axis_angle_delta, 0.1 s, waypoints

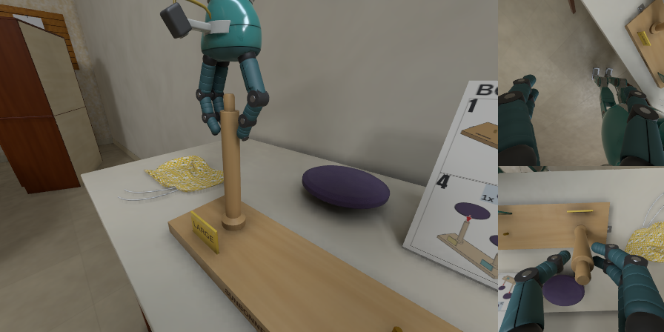R 492 27 204, -1 2 -100, 69 72 1, 31, tips 0 -25 146, 12 23 146, -12 23 147. L 351 344 353, 0 0 -100, 1 -100 0, 126, tips 0 75 145, 12 -74 147, -12 -74 147. Base. Head 0 23. Camera 200 0 265, 92 0 -40, 0 -100 0

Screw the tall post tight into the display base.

right position: 0.1 -0.1 0.0; rotation: 0.00 -0.02 1.00 35.7; gripper: 3.1; thumb: 0.0 0.1 -0.1; index: 0.0 -0.1 0.0; middle: 0.0 -0.1 0.0
left position: -0.1 0.0 0.0; rotation: 0.35 -0.52 -0.78 0.4
base: 0.0 0.0 -0.1
head: 0.7 -0.2
